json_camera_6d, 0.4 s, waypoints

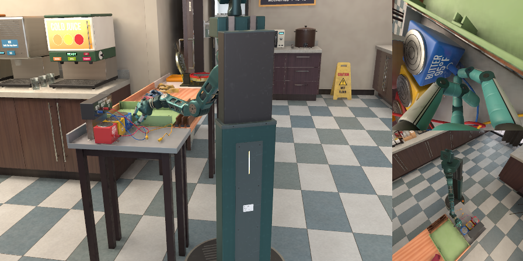R -357 -46 2170, -59 72 37, 78 63 2, 16, tips 0 28 103, 8 5 149, -10 6 151. Base. Camera 645, -2 -95 -30
{"arm": {"position": [-0.357, -0.046, 2.170], "rotation": [0.224, -0.300, 0.927, 0.777, 0.630, 0.016], "gripper": 0.016, "thumb": [0.000, 0.028, 0.103], "index": [0.008, 0.005, 0.149], "middle": [-0.010, 0.006, 0.151]}, "base": [0.000, 0.000, 0.000]}

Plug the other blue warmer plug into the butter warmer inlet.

{"arm": {"position": [-0.355, -0.046, 2.171], "rotation": [0.228, -0.305, 0.925, 0.773, 0.634, 0.018], "gripper": 0.033, "thumb": [0.000, 0.030, 0.105], "index": [0.020, 0.011, 0.150], "middle": [-0.019, 0.011, 0.151]}, "base": [0.000, 0.000, -0.001]}
